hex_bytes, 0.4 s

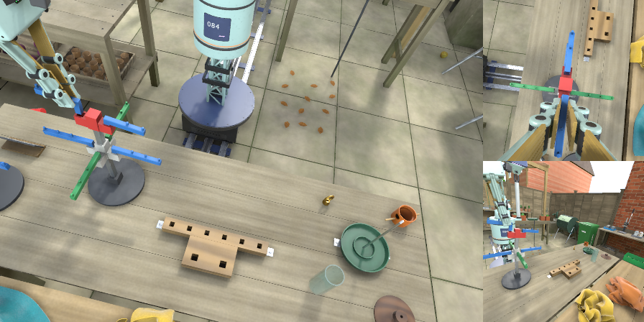R -318 507 474, 19 98 -6, -21 -1 -98, 11. Base. Camera 1679, 10 83 55, 99 -12 0

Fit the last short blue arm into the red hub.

7E47F885B800800800FFF800800800
